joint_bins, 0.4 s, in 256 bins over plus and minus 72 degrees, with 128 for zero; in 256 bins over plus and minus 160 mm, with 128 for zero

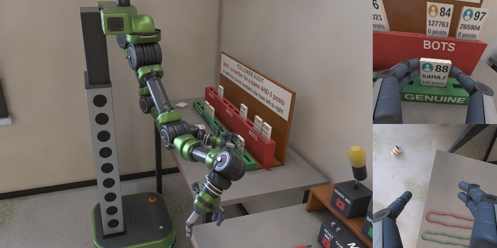R joints 77 42 63 -41 -104 -108, 152 -822 83, -3 12 -99, 95 31 1, 92, tips 0 -55 145, 12 54 147, -12 54 147. L joints -67 23 65 99 27 -2, 505 -331 91, 99 0 -15, 0 -100 0, 57, tips 0 38 145, 12 -36 147, -12 -37 147. Torso joints 566. Base. Camera -137 -1562 824, 26 87 -43, 96 -29 1

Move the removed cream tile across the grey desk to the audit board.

132 137 114 128 128 128 187 128 128 128 128 128 128 128 128 128 118 132 131 141 152 137 133 128 130 128 128 125 128 128 127 128 128 128 128 128
